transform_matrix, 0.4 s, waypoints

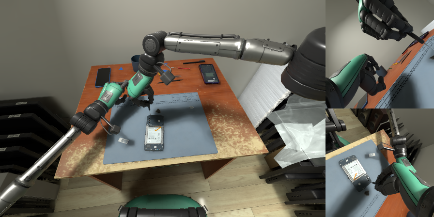R 470 59 865, 14 -23 -96, -36 90 -27, 0, tips 14 35 125, 20 49 122, 5 50 120, -9 33 67, -19 34 62. L 569 158 824, 73 -26 -63, -52 38 -76, 10, tips 18 -29 106, 17 -65 108, 6 -44 74, -10 -40 66, -22 -39 59. Base. Head 0 44. Camera 148 0 1258, 60 0 -80, 0 -100 0
right matrix: -0.924 -0.355 0.138 0.470 -0.379 0.896 -0.233 0.059 -0.041 -0.268 -0.963 0.865; gripper: 0.000; thumb: 0.014 0.035 0.125; index: 0.020 0.049 0.122; middle: 0.005 0.050 0.120; ring: -0.009 0.033 0.067; little: -0.019 0.034 0.062
left matrix: -0.442 -0.522 0.730 0.569 -0.886 0.384 -0.262 0.158 -0.143 -0.762 -0.632 0.824; gripper: 0.010; thumb: 0.018 -0.029 0.106; index: 0.017 -0.065 0.108; middle: 0.006 -0.044 0.074; ring: -0.010 -0.040 0.066; little: -0.022 -0.039 0.059
base: 0.000 0.000 0.000
head: 0.003 0.766

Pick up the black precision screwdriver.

right matrix: -0.375 -0.888 0.267 0.469 -0.926 0.373 -0.059 0.058 -0.047 -0.269 -0.962 0.863; thumb: 0.013 0.041 0.124; index: 0.020 0.047 0.121; middle: 0.005 0.046 0.118; little: -0.018 0.034 0.063
left matrix: -0.442 -0.522 0.729 0.569 -0.886 0.384 -0.262 0.158 -0.143 -0.762 -0.632 0.824; thumb: 0.018 -0.028 0.107; little: -0.021 -0.040 0.059
head: 0.004 0.766
